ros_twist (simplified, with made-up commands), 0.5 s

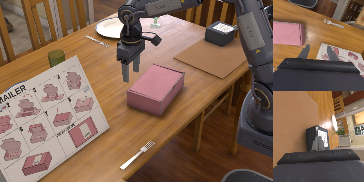R 441 -511 100, 75 48 -46, 55 -7 83, 0. L 506 316 251, 0 1 -100, -11 99 1, 61. Base. Camera -94 1161 941, 45 -66 -59, -82 -57 0

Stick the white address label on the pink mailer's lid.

right_twist: {linear: {x: 0.007, y: 0.000, z: 0.086}, angular: {x: 0.00, y: 0.00, z: 0.00}}
right_gripper: {position: 0.000}
left_twist: {linear: {x: 0.000, y: -0.001, z: 0.000}, angular: {x: 0.00, y: 0.00, z: 0.00}}
left_gripper: {position: 0.061}
cmd_vel: {linear: {x: 0.000, y: 0.000}, angular: {z: 0.000}}
